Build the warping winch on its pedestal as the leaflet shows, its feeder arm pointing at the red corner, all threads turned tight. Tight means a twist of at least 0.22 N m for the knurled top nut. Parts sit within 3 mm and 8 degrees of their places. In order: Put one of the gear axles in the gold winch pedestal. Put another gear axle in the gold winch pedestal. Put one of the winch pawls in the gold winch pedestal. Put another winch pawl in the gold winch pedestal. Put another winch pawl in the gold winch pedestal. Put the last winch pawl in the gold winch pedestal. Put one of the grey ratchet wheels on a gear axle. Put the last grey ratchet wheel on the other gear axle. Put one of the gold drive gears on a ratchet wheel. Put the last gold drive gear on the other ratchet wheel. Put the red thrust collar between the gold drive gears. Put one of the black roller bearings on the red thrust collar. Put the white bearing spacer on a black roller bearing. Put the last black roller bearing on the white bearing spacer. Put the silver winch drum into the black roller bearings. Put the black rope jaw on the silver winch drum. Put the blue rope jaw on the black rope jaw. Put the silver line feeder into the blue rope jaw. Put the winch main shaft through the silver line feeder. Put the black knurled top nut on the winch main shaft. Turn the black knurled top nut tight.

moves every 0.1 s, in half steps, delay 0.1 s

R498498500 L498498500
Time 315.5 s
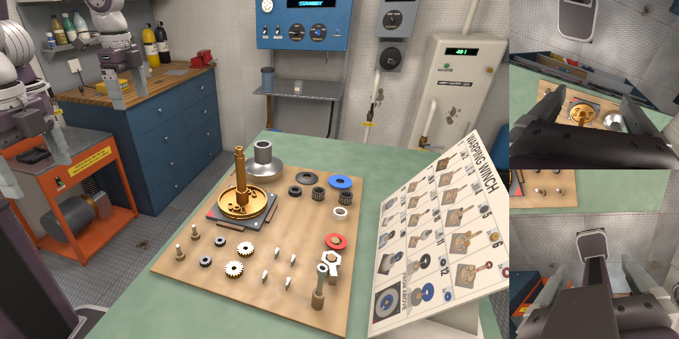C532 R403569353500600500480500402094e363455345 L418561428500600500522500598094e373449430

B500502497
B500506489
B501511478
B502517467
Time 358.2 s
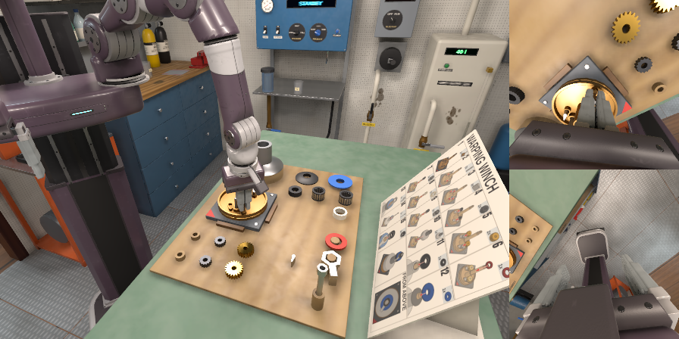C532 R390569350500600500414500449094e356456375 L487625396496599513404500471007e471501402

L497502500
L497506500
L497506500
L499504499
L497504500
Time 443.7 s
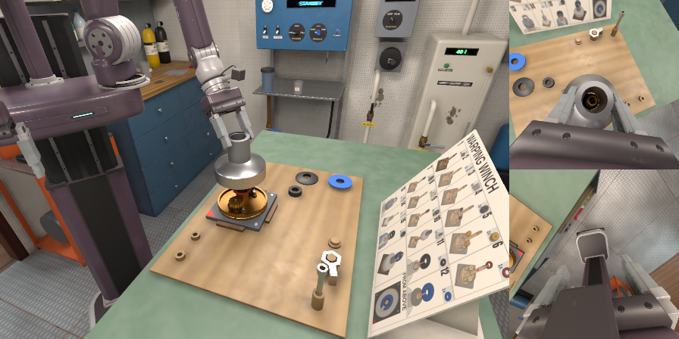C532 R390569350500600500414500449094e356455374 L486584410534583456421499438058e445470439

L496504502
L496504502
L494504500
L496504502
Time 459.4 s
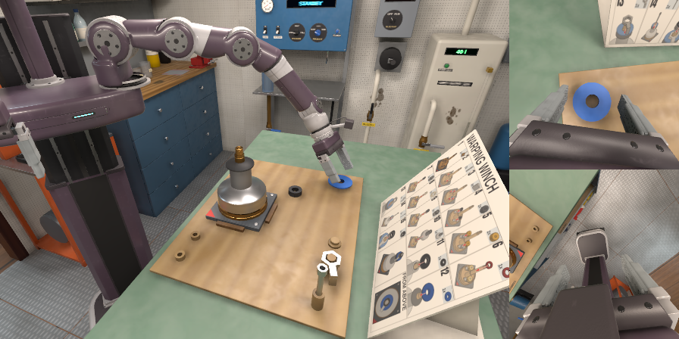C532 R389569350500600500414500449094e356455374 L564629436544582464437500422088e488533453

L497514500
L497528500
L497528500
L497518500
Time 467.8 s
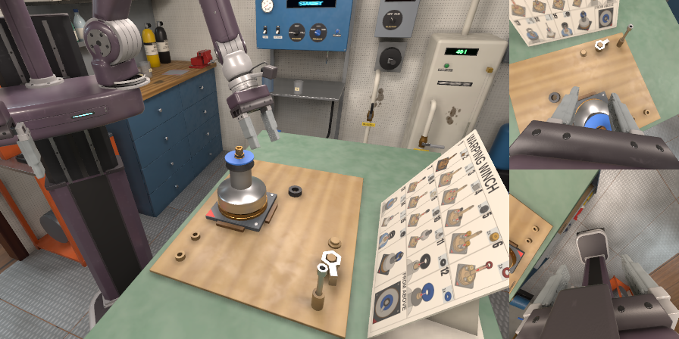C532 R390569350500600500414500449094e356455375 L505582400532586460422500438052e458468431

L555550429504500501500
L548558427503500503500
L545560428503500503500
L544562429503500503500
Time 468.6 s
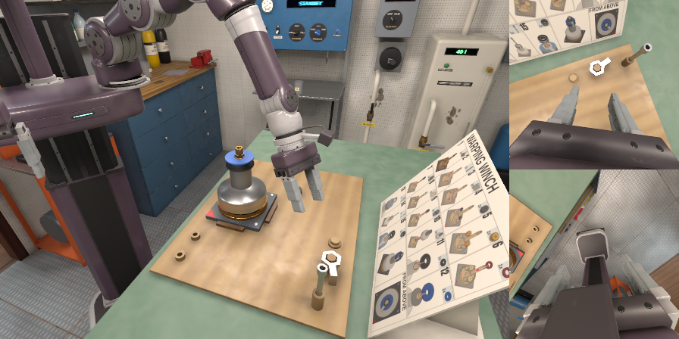C532 R390569350500600500414500449094e356455375 L527607370527590465422500438052e476497409

L543558436504500501500
L534552452503498500500
L517544475
L504530490500500500500
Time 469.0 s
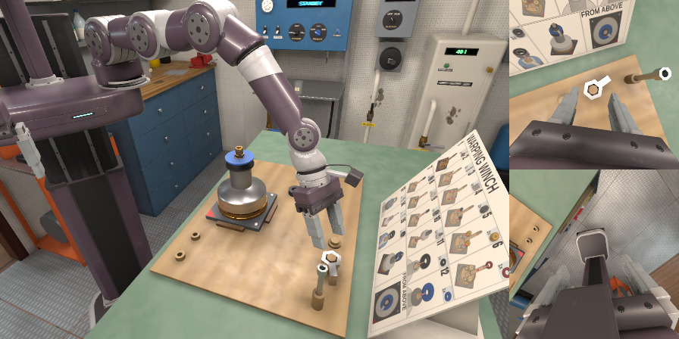C532 R390569350500600500414500449094e356455375 L536619357525591468422500438052e478518402

hold
L497502500
hold
hold
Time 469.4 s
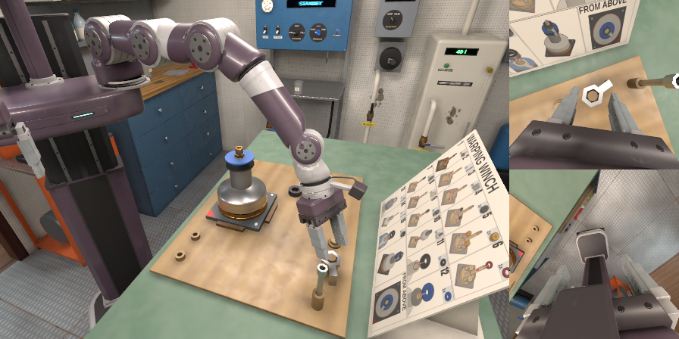C532 R389569350500600500414500449094e356455375 L536623355525591468422500438052e478524402

L499514501
L499528501
L496528502
L497518500
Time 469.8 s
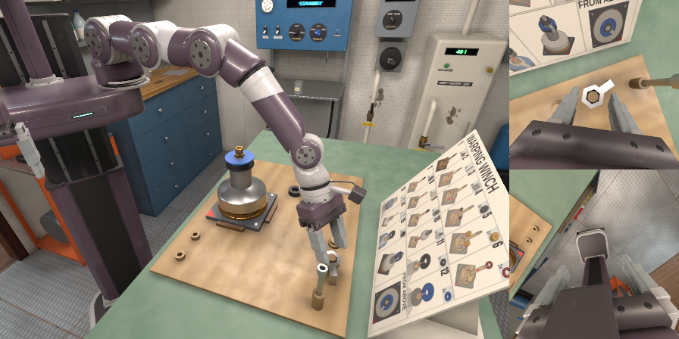C532 R389569350500600500414500449094e356455375 L537627355525592468422500438052e478527402

L497510500
L497504500
hold
hold
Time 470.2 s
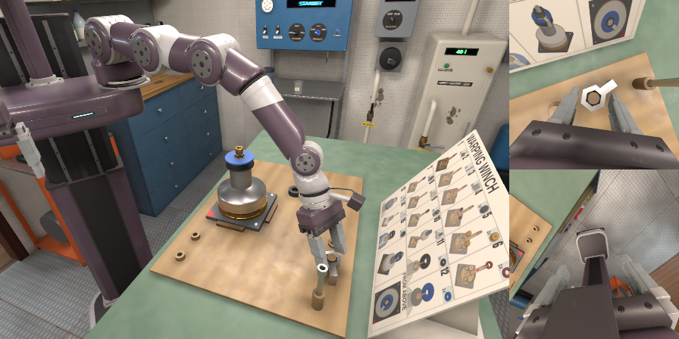C532 R390569350500600500414500449094e356455375 L537630355525591468422500438052e477531402

hold
L497496503501500499460
L497496503501500499460
L497498500500500500460
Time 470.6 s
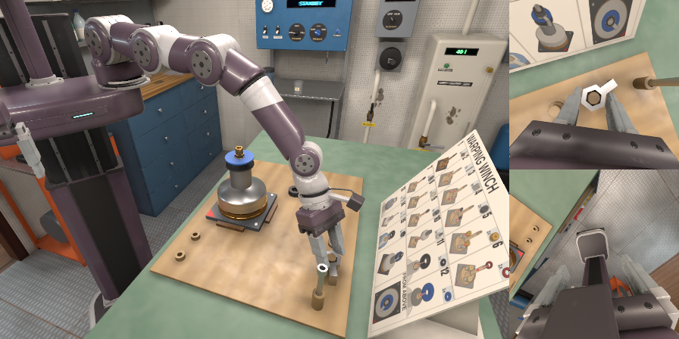C532 R390569350500600500414500449094e356455375 L537630355525591469422500438039e477531402

L497498500499500499490
L496498502499500499490
L496498502500500500490
hold
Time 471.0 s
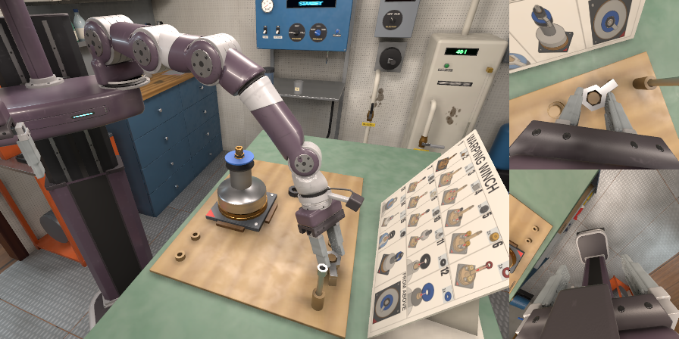C532 R389569350500600500414500449094e356455375 L536630355526591468422500438039e477530402

hold
hold
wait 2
L497472500
L496446502
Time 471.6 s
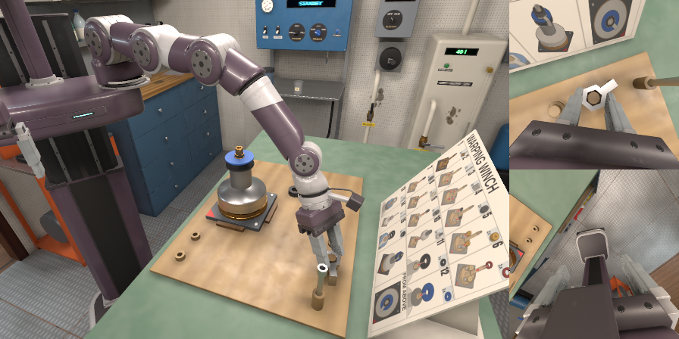C532 R390569350500600500414500449094e356455375 L536630355525591468422500438039e477531402

L496426502500502500500
L490420507500504500500
L478420521501510501500
L465424535503518503500
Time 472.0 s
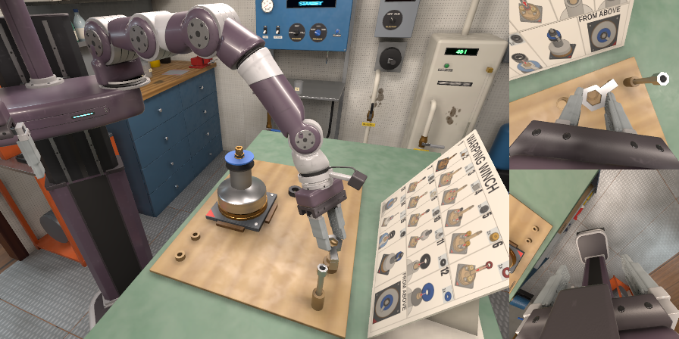C532 R389569350500600500414500449094e356455375 L536616356525591468420501440039e477517402

L447434554504530504500
L433440569506538503500
L425444575504542501500
L424446576503542503500
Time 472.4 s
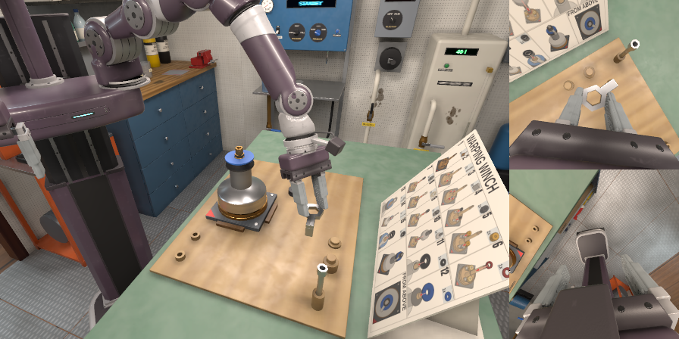C532 R390569350500600500414500449094e356455375 L525603368517593466409502459039e476497408

L424446576502542504500
L424446576502542504500
L425448575502542504500
L425448575500542503500
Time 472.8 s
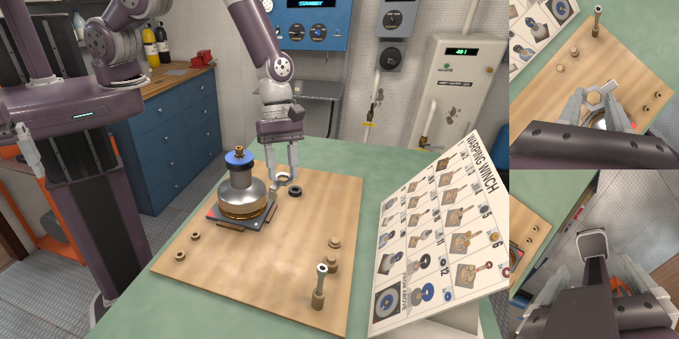C532 R389569350500600500414500449094e356455375 L510592384505593464401501487039e471481418

L424446576499544501500
L424448576497544503500
L426452576496542502500
L430462572494538503500
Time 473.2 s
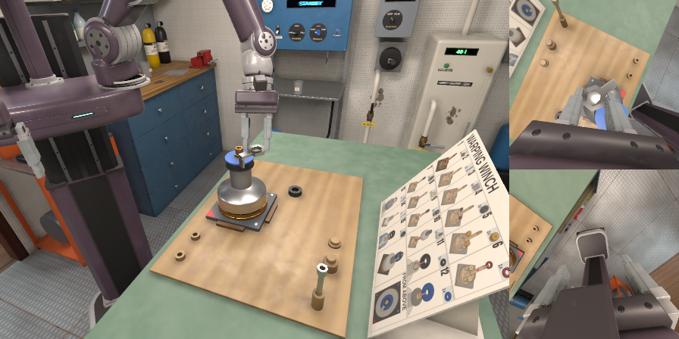C532 R389569350500600500414500449094e356455375 L495581400493593463402500518039e464469429

L444492554496530502500
L463524534497520503500
L481540518499510501500
L493540507500504500500
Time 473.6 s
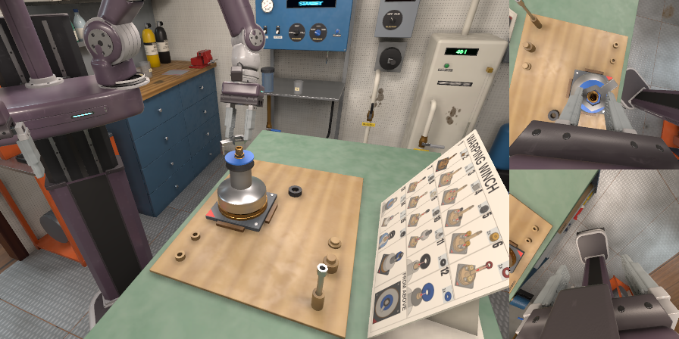C532 R389569350500600500414500449094e356455374 L485582410485591462407500536039e462466436

L496524502
hold
L496496502
L496496502
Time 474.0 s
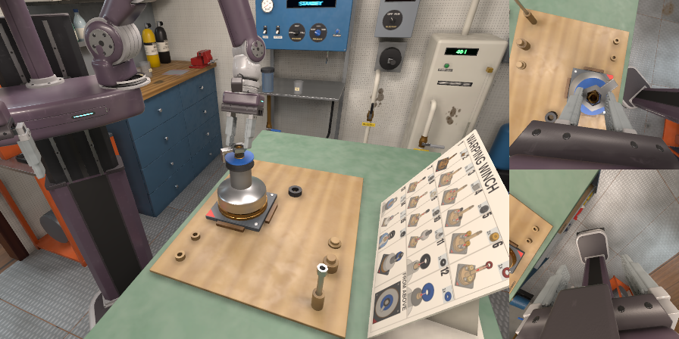C532 R390569350500600500414500449094e356455374 L485587410485591462407500537039e466470436

hold
L497502500
L499506501
L499506501500502500500
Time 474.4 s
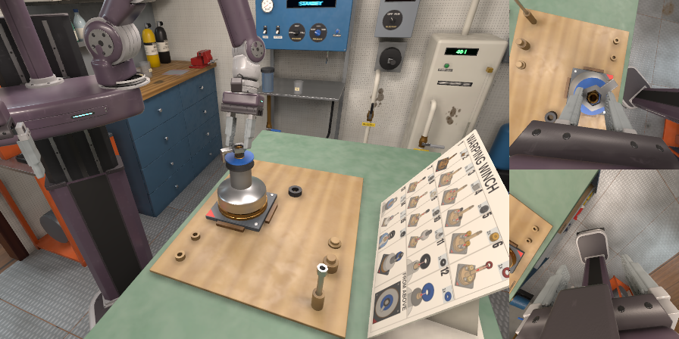C532 R390569350500600500414500449094e356455374 L485587410485591462407500537039e466470436

L497506500
L496506502
L496506502
L497506500
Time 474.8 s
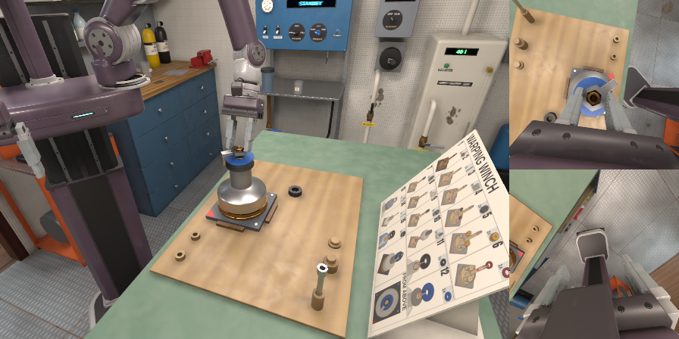C532 R389569350500600500414500449094e356455375 L485589410484591463407500538039e467472436

L497508500
L499508501
L497508500
hold
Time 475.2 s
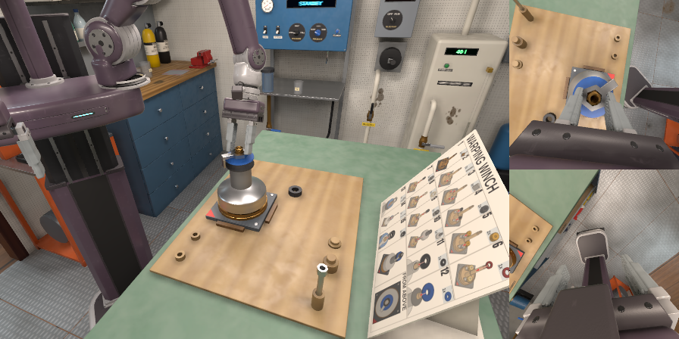C532 R390569350500600500414500449094e356455375 L486591410485591463407500537039e469473436

hold
hold
L496498502500500500510
L496498502500500500507
hold
